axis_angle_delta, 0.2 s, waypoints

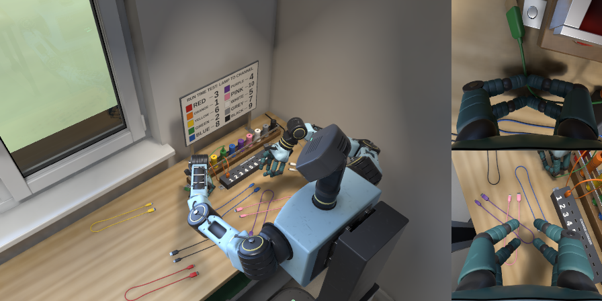R 410 -144 165, 16 47 -86, 94 -33 0, 21, tips 18 -19 131, 19 19 131, -19 18 131, -19 -19 131. L 581 66 -1, 1 1 -100, 22 -98 -1, 0, tips 19 7 109, 19 -7 109, -19 -5 110, -19 6 110. Base. Camera -286 624 1294, 56 -44 -70, -64 -77 -2

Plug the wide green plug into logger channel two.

right position: 0.0 0.0 0.0; rotation: -0.87 -0.48 -0.06 0.1; gripper: 2.1; thumb: 0.0 0.0 0.1; index: 0.0 0.0 0.0; middle: 0.0 0.1 0.0
left position: -0.7 0.5 0.8; rotation: -0.04 1.00 0.07 0.2; gripper: 0.0; thumb: 0.0 -0.4 -0.3; index: 0.0 0.7 -0.4; middle: 0.0 0.8 -0.5; ring: 0.0 -0.8 -0.5
base: 0.0 0.0 0.0
